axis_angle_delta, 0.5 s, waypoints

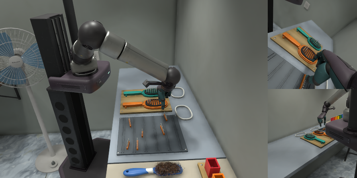R 482 -28 72, 0 1 -100, -34 94 0, 34, tips 15 13 124, 15 80 125, 6 43 74, -10 40 66, -22 40 59. Base. Camera 604 -876 647, -26 83 -49, 96 27 -6

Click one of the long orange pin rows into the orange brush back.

position: 2.9 -3.0 -2.1; rotation: -0.39 0.07 0.92 0.5; gripper: 3.4; thumb: 0.0 -0.1 0.0; index: 0.0 0.0 0.0; middle: 0.0 0.0 0.0; ring: 0.0 0.0 0.0; little: 0.1 0.0 0.1
base: 0.0 0.0 0.0
